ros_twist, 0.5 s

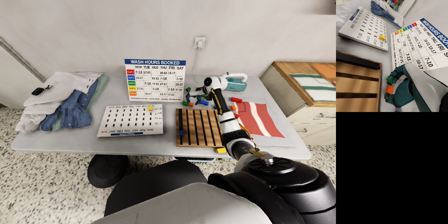R 522 -349 821, 0 0 -100, 68 73 0, 34, tips 15 22 124, 24 71 126, 6 71 126, -10 40 66, -21 39 60. Base. Head -17 52. Camera 87 -27 1419, 55 -18 -81, -30 -95 1

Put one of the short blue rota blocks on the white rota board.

twist: {linear: {x: -0.055, y: -0.229, z: -0.007}, angular: {x: 0.01, y: 0.01, z: -0.40}}
gripper: {position: 0.034}
thumb: {thumb_x: 0.000, thumb_y: 0.000, thumb_z: 0.000}
index: {index_x: 0.000, index_y: 0.000, index_z: 0.000}
middle: {middle_x: 0.000, middle_y: 0.000, middle_z: 0.000}
ring: {ring_x: 0.000, ring_y: 0.000, ring_z: 0.000}
little: {little_x: 0.000, little_y: 0.000, little_z: 0.000}
cmd_vel: {linear: {x: 0.000, y: 0.000}, angular: {z: 0.000}}
head: {pan: 0.00, tilt: 0.00}
